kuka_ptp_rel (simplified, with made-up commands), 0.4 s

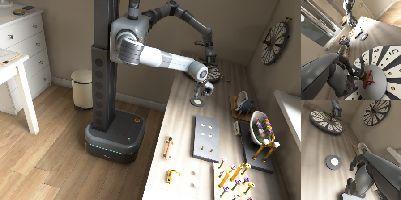R joints 90 94 -96 125 96 -36 2, 543 -224 878, 0 -1 -100, 71 70 0, 11, tips 17 27 108, 26 65 109, 6 44 74, -13 40 67. L joints 79 87 -89 98 147 -39 -77, 597 274 849, 25 -15 -96, -31 92 -23, 0, tips 17 -35 107, 25 -53 108, 6 -45 64, -14 -43 56. Torso joints 529. Base. Camera 391 -1237 1530, -10 79 -60, 96 23 15

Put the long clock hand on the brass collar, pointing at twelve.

R: GRIP(11.1)
L: PTP_REL {A1 -0.58, A2 0.11, A3 0.23, A4 0.35, A5 0.14, A6 0.93, A7 -0.91}
L: GRIP(0.3)
